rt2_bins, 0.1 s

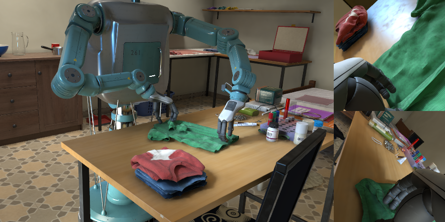R 298 10 29, 7 13 -99, 51 85 15, 30, tips 15 25 125, 21 69 125, 4 69 125. L 570 78 30, -4 19 -98, -18 96 19, 29, tips 15 -25 124, 21 -69 125, 4 -69 125. Base. Camera 1246 -840 440, -71 64 -28, 66 75 4

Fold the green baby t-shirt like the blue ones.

0 128 126 129 127 130 131 157 128 125 128 128 132 128 128 132 128 128 125 128 126 127 128 157 128 131 128 128 125 128 128 124 128 128 128 128
